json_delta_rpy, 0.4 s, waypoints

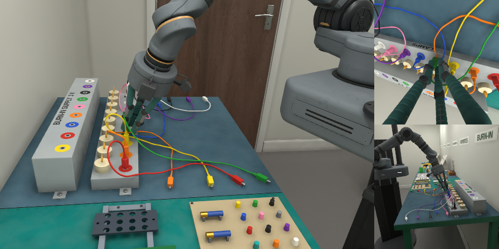R 431 386 58, 39 17 -91, -83 -37 -42, 14. Base. Camera -219 686 415, 72 -54 -44, -57 -82 6

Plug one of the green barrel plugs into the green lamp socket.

{"arm": {"position": {"x": -0.6, "y": -0.5, "z": -0.2}, "grip": 0.23}, "base": {"forward": 0.1, "left": -0.1, "turn_left": 0.0}}
